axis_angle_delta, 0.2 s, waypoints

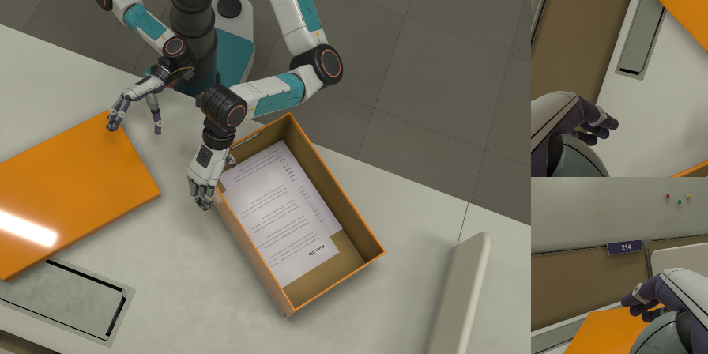R 497 60 879, 83 23 -50, 46 -78 42, 93, tips 15 -10 122, 21 103 119, 4 105 123, -13 106 120, -28 101 99. L 589 307 996, -2 37 -93, -91 37 16, 93, tips 15 10 122, 21 -104 119, 4 -105 123, -12 -105 120, -28 -102 98. Camera 996 451 2278, -34 -3 -94, -35 93 9

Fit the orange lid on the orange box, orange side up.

right position: 0.6 -2.4 -0.5; rotation: 0.57 0.10 -0.81 9.5; thumb: 0.0 0.0 0.0; index: 0.0 0.0 0.0; middle: 0.0 0.0 0.0; ring: 0.0 0.0 0.0; little: 0.0 0.0 0.0
left position: 1.8 -3.2 -1.2; rotation: -0.51 0.78 0.36 6.0; thumb: 0.0 0.0 0.0; index: 0.0 0.0 0.1; middle: 0.0 0.0 0.0; ring: 0.0 0.0 0.0; little: 0.0 0.0 0.0
